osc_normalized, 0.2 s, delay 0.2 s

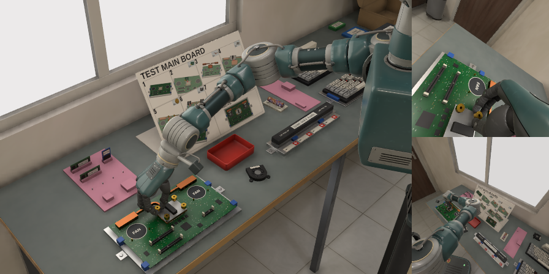R 573 140 850, -6 -7 -100, 65 75 -9, 7, tips 15 36 124, 24 58 125, 6 58 125, -10 40 59, -21 39 53. Base. Camera 189 948 1802, 23 -75 -63, -96 -29 0

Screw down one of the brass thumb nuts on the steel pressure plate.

[0.005, -0.004, 0.003, -0.001, -0.005, -0.634, 1.00, 0.001, 0.007, -0.005, -0.004, -0.010, -0.002, 0.000, 0.000, 0.000, 0.000, 0.000, 0.000, 0.000, 0.000, 0.000, 0.000, 0.000, 0.000]
